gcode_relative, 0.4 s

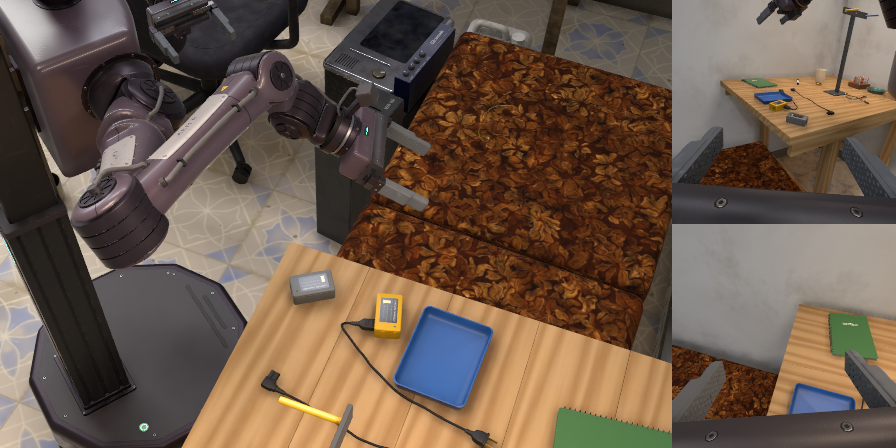R 379 -498 345, 65 -58 -50, -61 -78 11, 110. L 303 82 200, 3 -100 -7, -100 -3 1, 110. Camera -206 -1194 1386, 33 52 -79, 84 -54 0

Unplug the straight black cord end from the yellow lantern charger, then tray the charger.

T1 G91 G1 X-0.2 Y0.1 Z-42.6
T2 G91 G1 X-0.7 Y0.2 Z-43.0
